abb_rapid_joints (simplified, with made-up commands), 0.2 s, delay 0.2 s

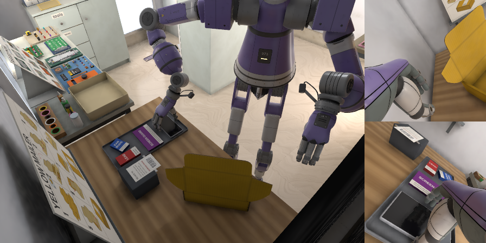R joints 10 81 -54 123 -4 -59 113, 278 -377 23, 1 -1 -100, 85 -52 1, 84, tips 15 -3 125, 21 96 125, 4 96 125, -12 97 122. L joints 33 32 -14 128 26 -87 22, 471 178 247, 20 -4 -98, -96 17 -21, 30, tips 15 -24 124, 21 -70 125, 4 -69 125, -13 -70 121. Torso joints 512. Base. Camera 1012 45 883, -64 -30 -71, -35 93 -8
T_ROB_R: MoveAbsJ [9.8,80.8,-53.6,122.9,-3.5,-59.0,112.9], v10, fine, tool0;
T_ROB_R: g_MoveTo 83.9;
T_ROB_R: Set_thumb [15.1,-2.8,124.6];
T_ROB_R: Set_index [21.2,96.0,125.5];
T_ROB_R: Set_middle [4.3,96.2,125.3];
T_ROB_R: Set_ring [-12.1,96.6,121.8];
T_ROB_L: MoveAbsJ [33.4,31.7,-13.9,128.3,26.1,-86.6,22.1], v10, fine, tool0;
T_ROB_L: g_MoveTo 30.0;
T_ROB_L: Set_thumb [14.6,-24.3,124.4];
T_ROB_L: Set_index [20.5,-69.5,125.0];
T_ROB_L: Set_middle [4.1,-69.0,125.2];
T_ROB_L: Set_ring [-12.7,-70.0,121.3];
Set_torso [512.0];
Set_base [0.0,0.0,0.0];

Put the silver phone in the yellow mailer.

T_ROB_R: MoveAbsJ [9.5,79.6,-53.8,121.7,-4.4,-58.7,113.0], v30, fine, tool0;
T_ROB_R: g_MoveTo 79.1;
T_ROB_R: Set_thumb [15.0,0.2,124.6];
T_ROB_R: Set_index [21.2,92.5,125.5];
T_ROB_R: Set_middle [4.3,92.4,125.1];
T_ROB_R: Set_ring [-12.1,93.6,121.8];
T_ROB_L: g_MoveTo 30.3;
T_ROB_L: Set_thumb [14.7,-24.8,123.7];
T_ROB_L: Set_index [20.5,-69.6,125.0];
T_ROB_L: Set_middle [4.1,-69.1,125.2];
